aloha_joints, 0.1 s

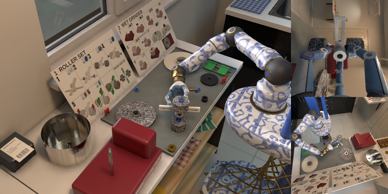R joints 43 92 58 96 10 70 -95, 393 214 955, -49 87 3, 44 22 87, 48, tips 0 -32 147, 28 16 147, -27 16 147. Torso joints 587. Base. Camera -33 1182 1961, 39 -63 -67, -84 -54 1
[0.755, 1.599, 1.021, 1.672, 0.173, 1.213, -1.655, 0.34, 0.000, -0.032, 0.147, 0.028, 0.016, 0.147, -0.027, 0.016, 0.147, 0.587, 0.000, 0.000, 0.000]

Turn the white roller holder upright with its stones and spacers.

[0.755, 1.598, 1.021, 1.673, 0.173, 1.213, -1.655, 0.20, 0.000, -0.020, 0.147, 0.018, 0.010, 0.147, -0.017, 0.010, 0.147, 0.587, 0.000, 0.000, 0.000]
